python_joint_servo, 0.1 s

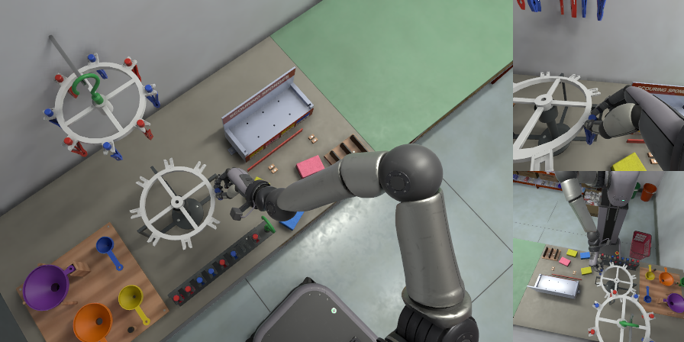R joints 128 27 20 114 10 33 10, 561 -86 161, 32 57 -76, 87 -49 0, 2, tips 13 29 105, 13 51 106, 6 37 57, -8 35 50. Torso joints 762. Base. Camera 331 9 1092, 21 -20 -96, -70 -72 0
arm.servo_j([2.231, 0.463, 0.355, 1.997, 0.169, 0.585, 0.179])
arm.gripper.move(0.002)
arm.move_thumb(0.013, 0.029, 0.105)
arm.move_index(0.013, 0.051, 0.106)
arm.move_middle(0.006, 0.037, 0.057)
arm.move_ring(-0.008, 0.035, 0.050)
torso.move(0.762)
base.move(0.000, 0.000, 0.000)

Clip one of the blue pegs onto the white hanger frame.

arm.servo_j([2.233, 0.480, 0.354, 1.994, 0.141, 0.558, 0.172])
arm.gripper.move(0.000)
arm.move_thumb(0.014, 0.035, 0.103)
arm.move_index(0.014, 0.046, 0.104)
arm.move_ring(-0.008, 0.034, 0.051)
